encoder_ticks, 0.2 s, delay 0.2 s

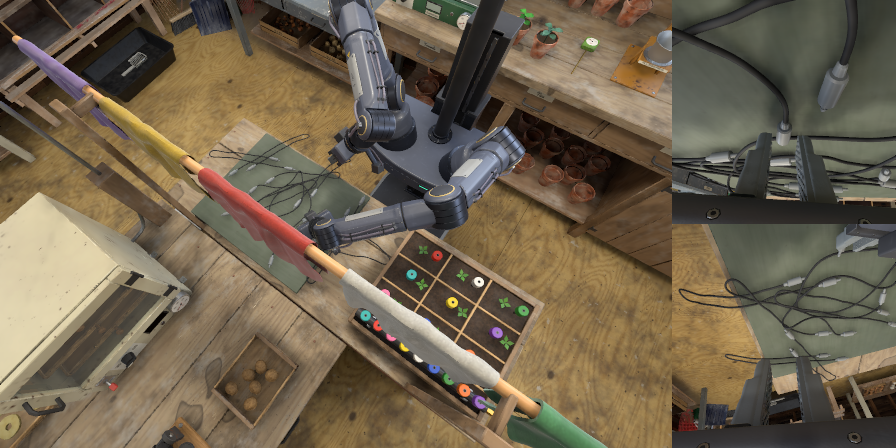R joints -24 17 15 102 -45 95 146, 382 -169 248, 8 -50 -86, 98 -9 15, 20. L joints -12 74 29 56 -8 58 -81, 529 -188 39, -22 -60 -77, 94 -34 0, 19. Torso joints 511. Base. Camera 780 176 1018, -27 -26 -92, -59 80 -5
1776,2244,2216,3205,1538,3124,3710,20,1907,2893,2379,2684,1958,2705,1127,19,511,0,0,2048

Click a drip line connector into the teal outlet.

1776,2244,2216,3205,1538,3124,3710,20,1909,2901,2377,2688,1957,2693,1125,19,511,0,0,2048
